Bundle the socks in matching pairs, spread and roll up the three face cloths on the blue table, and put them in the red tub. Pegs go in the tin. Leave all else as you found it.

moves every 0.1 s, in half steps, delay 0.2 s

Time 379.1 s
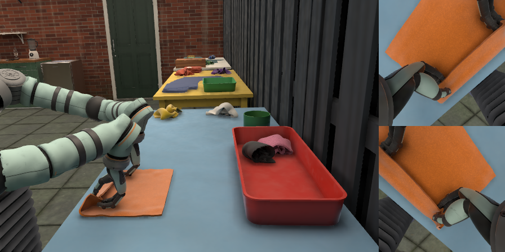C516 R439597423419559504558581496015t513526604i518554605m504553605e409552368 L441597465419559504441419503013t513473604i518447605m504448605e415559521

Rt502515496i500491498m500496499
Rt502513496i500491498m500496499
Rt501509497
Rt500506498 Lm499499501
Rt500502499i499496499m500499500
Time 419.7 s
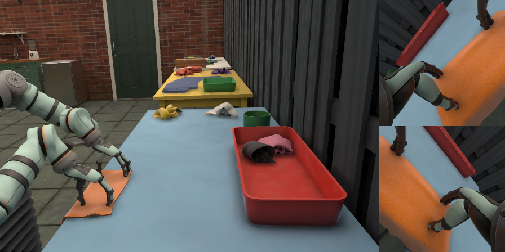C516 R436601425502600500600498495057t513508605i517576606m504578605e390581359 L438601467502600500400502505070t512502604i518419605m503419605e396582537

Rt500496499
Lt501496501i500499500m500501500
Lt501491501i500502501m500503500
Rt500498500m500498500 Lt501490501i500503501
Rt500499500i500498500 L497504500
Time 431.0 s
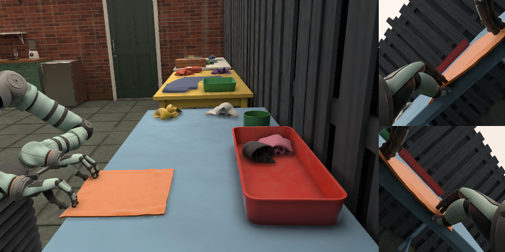C516 R420602426565576496576435496013t513524605i518549606m503549606e383585354 L422602466564577496423564503006t513471605i518453606m503451606e389586542

R501496499t500506499i499493498m500497499 Lt500496499m500507499
R500496500t501512498i499491497m500496499 Lt500495499i499504499m500503499
Rt502516496i498489496m500495498 Lt500491497i499508497m501504497
Rt502517496m501495498 Lt501487495i499511496m501506496
Ri499488496 Lt501485495i499512496
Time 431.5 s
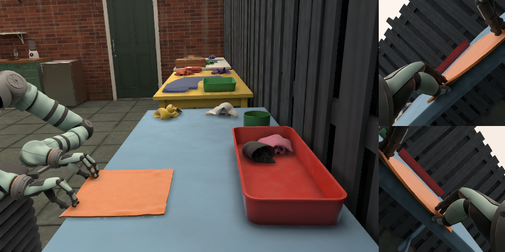C516 R420602425565576497576435496011t512523605i518547607m503547606e383584354 L422602466564577496423564503002t513470606i518454606m503456607e389585542

Rt503514496i499489496
Rm500496498
Rt502511496i499491496m500495498 Lt500485495i497511496
Lt500484495m500506498
R500494500501500504500 L500496500501500504500
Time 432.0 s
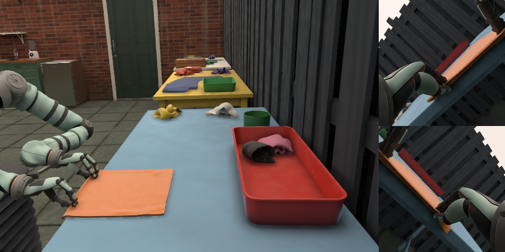C516 R420602425565576496576435496002t511530604i518543606m504546605e383584354 L422602466564577496423564503001t514470605i520456606m504457606e389585542

R500490500501500510500 L500492500503500508500
R500486500500500514500 L500488500501500513500
R500482500501498518500e507492499 L501484501501500518500e506496497
R503480500501500524500e507492501 L504482501501498524500i499512496e506498494
R506480500501500530500 L504480501503498528500e501504490
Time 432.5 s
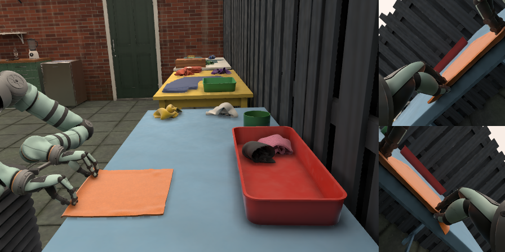C516 R421600425558582497582442496002t512529604i519543605m504545605e383584354 L422600466558582497418558504000t513469606i518456606m503459606e389586542

R506482500502500533500 L506482500503500531500
R507484499501500530500 L507484499500500531500
R510486499501500530500 L510484499500500531500t501483495
R511488500500500531500e510502516 L511486500503500531500m500505498e506506477
R511490500502500533500e514498517 L511490500503500531500e510504476
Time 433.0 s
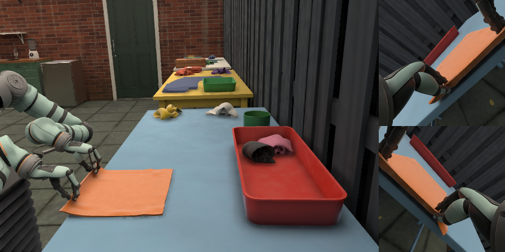C516 R422596425533595499594467495002t512529604i519542605m504544605e384585355 L424597466532595499405532504000t513469606i519457606m503459606e389588538

R511490500503500531500i498492497 L511492500501500530500t501483494i497511495m501506497
R511492500501500530500 L513494499501500530500i497512495
R513494499501500530500e528472503 L513494499500500531500e527482487
R513496499503500531500m500497499e538450490 L513496499502500533500t502483494e542456506
R514496500502500533500e538444487 L514496500503500531500e547444513
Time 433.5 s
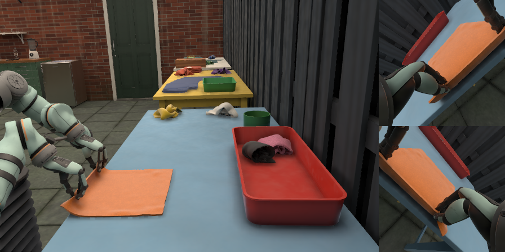C516 R425595425503600500600497495002t512529604i517542605m504544604e387585360 L427595466503600500400503505000t512469606i517456606m504459606e391590531

R514496500500500531500e534448491 L514496500501500530500e542444511
R516496499501500530500e525462497 L514496500500500531500e538446510
R516496499503500531500e518474504 L514496500502500533500e533452504
R516498499502500533500e516480510 L516498501502500533500e524464496
R514498497502500533500 L516498499500500531500e518476490
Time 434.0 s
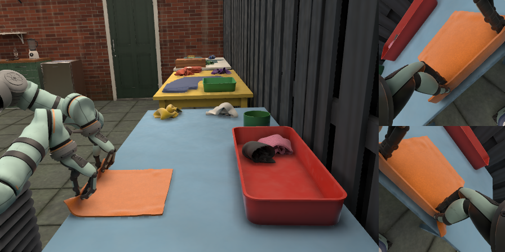C516 R429595425473596501596527495001t512529604i517542605m504544605e396572358 L430595465473596502404473505000t512469606i517457606m504460606e403575533

R514498500503500531500 L514498500500500531500e517482486
R514500500501500530500 L514500500501500530500e514484483
R516504499501500530500 L514504500501500530500e514486480
R516506499503500531500 L514506500500498531500
R513508499501500530500 L514510500501498530500
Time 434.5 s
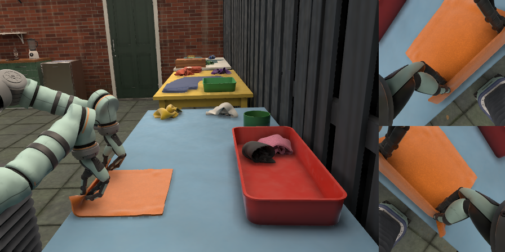C516 R432595425445583503583555496001t512529604i517542605m504544604e401566361 L434595465445584503417445504000t512469606i517457606m504460606e408567531

R513508499501500524500 L514508500501500524500e514478480
R510508499501500521500 L511506500500500520500
R506504500501500516500 L506504500501500516500
R503502500500500508500 L503502500500500511500
R500498500500500503500
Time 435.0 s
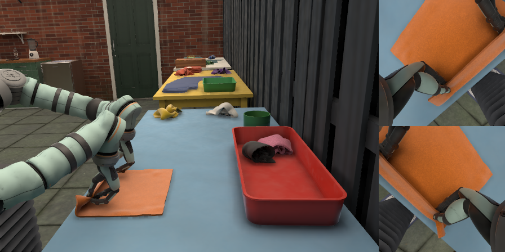C516 R436597425425567504566575497001t512529604i517542605m504543604e405563367 L438598465426567503433426503000t512469606i517457606m504460606e412562526

R499498499
hold
hold
R497492500 L497494500
R497490500499500499500t501509497i500496498m500500499 L496490501500500497500t501485495i500508496m500503498
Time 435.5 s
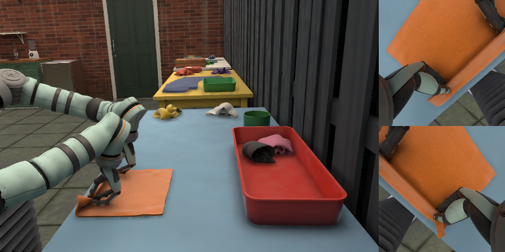C516 R436598425424565504564576497001t512529604i517541605m504543604e405562368 L438598465424564503436423503000t512469606i517457606m504460606e413562524

R496492499500500497500t501502499i500505500m500506500 Lt501495498i501499499m499495499
R496494499500500497500t501497500i500511500m500509501 L496494501500502497500t500504498i501490500m500487500
R496496499500500497500t500496500i500511500m500508501 L496496499500502497500t500506499i500491500m500488500
R497496500500498497500t499495501m500506501 L497496500500500497500t500507499i500491499m500491500
Rt500498500i500503500m500502500 Lt500504500i500496500m500497500
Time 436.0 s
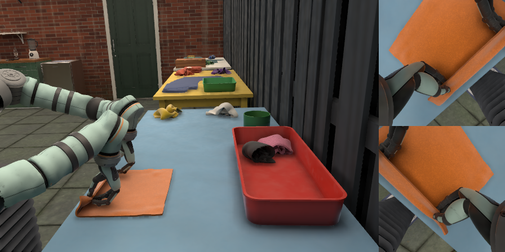C516 R436597425425566504566575497009t513528604i517548605m504550605e405562367 L438597465425566504434425503006t513470605i518452605m503452605e413561525

R497496500499500499500 Lt500501500i500499500
L497498500m500501500
Li500501500
hold
hold
hold
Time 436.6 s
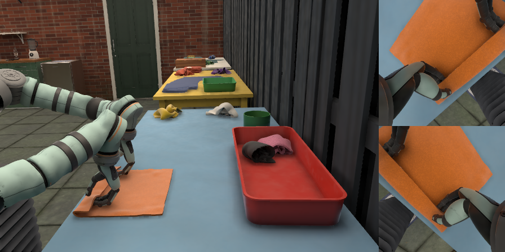C516 R436597425426567503567574497016t513525604i517553605m504554605e405562367 L438597465426567504433425503015t513475604i518447605m503447605e413561526

R506498500 L504496499500500497500
R511496500500500497500 L513494499
R517494500501500496500 L518494499500500494500
R521494499501500493500t500497500i500503500m500503500e503510517 L521492499500500492500t500503500i500497500m500497500
R518488499499500487500t500491500i500509500m500509500e500510511 L517486500499500487500t500509500i500492500m500491500
R510484499499502482500t500490500i500510500m500510500 L508482500499500482500t500510500i500490500m500490500
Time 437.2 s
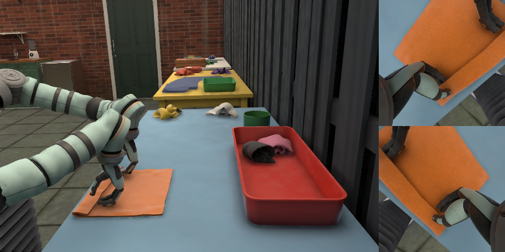C516 R439597425427568503568573497016t513525604i517553605m504554605e406561368 L441597465428569504431428503015t513475604i518447605m503447605e413561524

R501476501499500473500m500507500 L503476500499500473500i500493500
R496474501498500467500 L497474500500500469500e493512513
R492480500498500467500 L492480500498500467500
R484490499498500467500 L486490500498500467500
R473494501498500467500 L476494501498500467500
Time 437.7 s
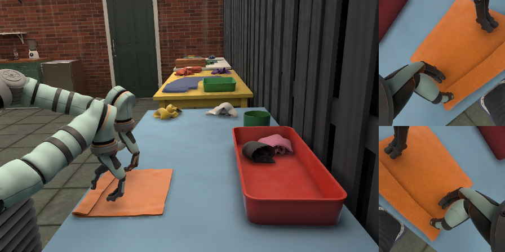C516 R442593424445583503583555496036t513515604i517564605m504564605e405563366 L444592465445584503417445504035t512485604i518437605m503437605e412562527

R460496503498500467500e476528482 L465496502498500467500
R455498503497500469500e474530483 L459498502500500469500
R456498502497500469500 L458498503500500469500
R462502502500500469500 L463502500498500467500e476534513
R467506502499500470500 L472506500497500469500
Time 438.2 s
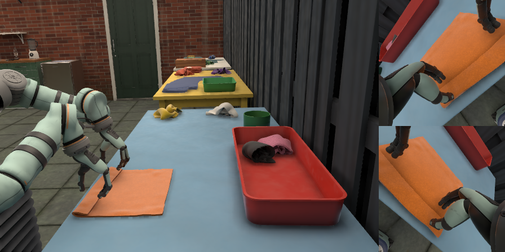C516 R434592425474597501596526495037t513515604i517564605m504564605e399569360 L437592465474597502403474504036t512485604i518437605m503437605e407567533

R476510501499500473500 L477512500499500473500
R483512500497500477500 L482514501500500477500
R487512501499500484500 L487510501500500483500
R490508501500500489500 L492508500500502489500
hold
